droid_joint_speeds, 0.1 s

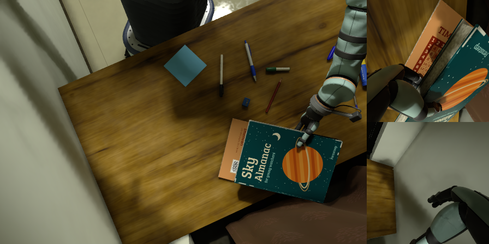R joints 144 49 -89 95 -105 102 -137, 406 -11 522, 0 0 -100, 100 0 0, 81, tips 13 -10 103, 18 89 104, 3 90 105. L joints 49 94 -89 73 -3 28 -89, 487 614 110, 98 -14 -13, 14 8 99, 14, tips 13 -25 104, 19 -51 105, 4 -52 105. Torso joints 320. Camera 650 333 1087, -11 -4 -99, -35 94 0

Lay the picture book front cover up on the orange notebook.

[0.00, -0.01, 0.00, -0.01, 0.00, 0.00, 0.00, 0.00, 0.000, 0.000, 0.000, 0.000, 0.000, 0.000, 0.000, 0.000, 0.000, 0.00, 0.00, 0.00, -0.01, 0.00, 0.01, 0.00, 1.00, 0.000, 0.000, 0.000, 0.000, 0.000, 0.000, 0.000, 0.000, 0.000, 0.000]
